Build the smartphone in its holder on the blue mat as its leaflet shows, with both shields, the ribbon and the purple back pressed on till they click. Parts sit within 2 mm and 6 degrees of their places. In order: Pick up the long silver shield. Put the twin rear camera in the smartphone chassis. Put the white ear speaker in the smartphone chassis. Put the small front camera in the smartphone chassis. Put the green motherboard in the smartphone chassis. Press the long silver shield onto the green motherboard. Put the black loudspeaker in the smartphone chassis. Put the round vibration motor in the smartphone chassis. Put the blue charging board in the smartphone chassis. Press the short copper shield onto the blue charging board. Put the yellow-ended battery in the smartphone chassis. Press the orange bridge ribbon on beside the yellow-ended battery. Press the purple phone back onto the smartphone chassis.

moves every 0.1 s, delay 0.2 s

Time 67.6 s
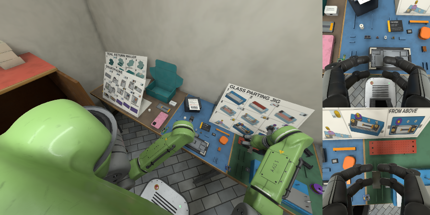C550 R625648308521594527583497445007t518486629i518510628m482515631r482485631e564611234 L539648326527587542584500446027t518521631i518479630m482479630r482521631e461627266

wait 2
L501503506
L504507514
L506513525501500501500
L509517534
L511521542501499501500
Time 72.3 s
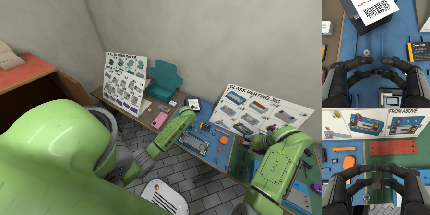C550 R625648308521594527583497445007t518486629i518510628m482515631r482485631e564611234 L549666361524586544584504446011t518514629i518487628m482482631r482518631e479631282

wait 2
L498497492501500500500
L498495483502500500500
L498495471504499500500
L498496463506499499500
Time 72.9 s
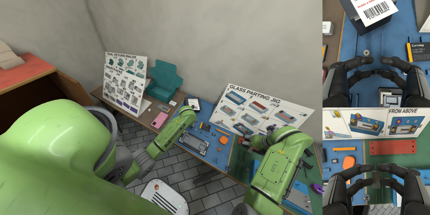C550 R625648307521594527583497445007t518486629i518510628m482515631r482485631e564611234 L549665360524586544584504446011t518514629i518487628m482482631r482518631e479631281

L497501461506499499500
L498507466505499499500
L499512478
L499512489501500500500
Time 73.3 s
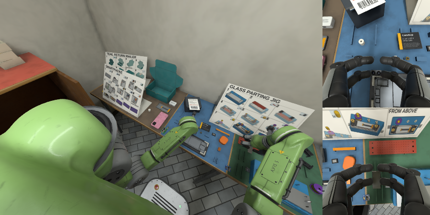C550 R625648308521594527583497445007t518486629i518510628m482515631r482485631e564611234 L548664345524582551585507448011t518514629i518487628m482482631r482518631e469633271

L499508496
hold
hold
hold
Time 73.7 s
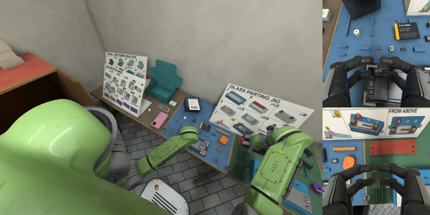C550 R625648308521594527583497445007t518486629i518510628m482515631r482485631e564611234 L548668341524581553585508448011t518514629i518487628m482482631r482518631e467634270

hold
hold
L500500499
L500501499
L499502499
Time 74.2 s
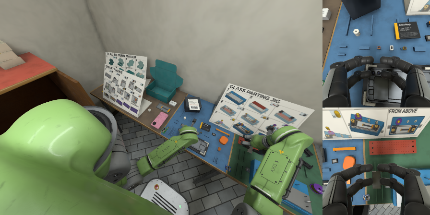C550 R625648308521594527583497445007t518486629i518510628m482515631r482485631e564611234 L548668341524581553585508448011t518514629i518487628m482482631r482518631e467634270

L499502499
hold
hold
L500500499
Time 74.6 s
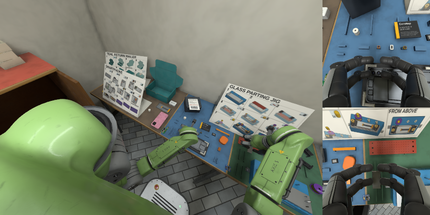C550 R625648308521594527583497445007t518486629i518510628m482515631r482485631e564611234 L548669340524581553585508448011t518514629i518487628m482482631r482518631e467634270

L500500498
hold
L499499498
hold
hold
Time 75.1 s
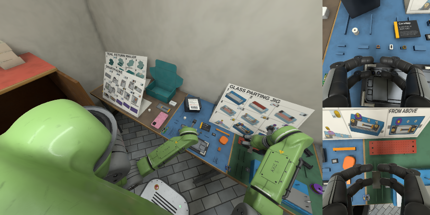C550 R625648308521594527583497445007t518486629i518510628m482515631r482485631e564611234 L548669340524581553585508448011t518514629i518487628m482482631r482518631e467634270

Lt500502501i500498501m500504498r500497498
Lt500504501i500494502m500500499r500500499
Lt500506502i500492503m500497500r500503500
Li500493502
Lt500503501
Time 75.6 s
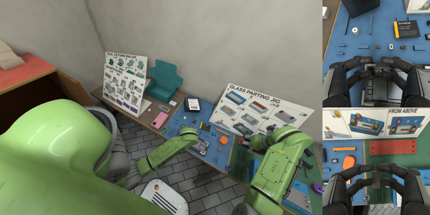C550 R625648308521594527583497445007t518486629i518510628m482515631r482485631e564611234 L548669340524581553585508448017t518517630i518484629m482482630r482518630e467634270

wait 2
L499499499
L498496497
L497491495
L497488493e498500499
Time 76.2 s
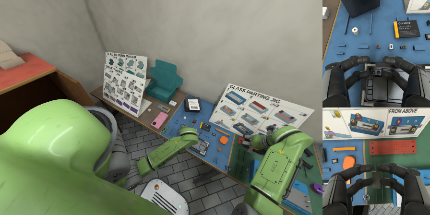C550 R625648308521594527583497445007t518486629i518510628m482515631r482485631e564611234 L548669340524581553585508448026t518521631i518479631m482479630r482521630e467634270

L496489492e498500499
L497494494e498500499
hold
hold
